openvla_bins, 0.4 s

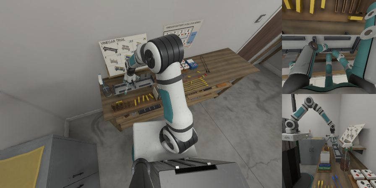R -108 -97 891, -15 46 88, -84 -53 14, 20, tips 0 -18 146, 113 -36 129, 10 14 147, -11 14 147, -111 -36 131. Base. Head -5 58. Camera 892, 0 -53 -85

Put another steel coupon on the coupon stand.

89 193 113 129 82 52 32 128 128 128 128 128 128 128 128 128 128 128 128 127 129 127 128 128 128 128 128
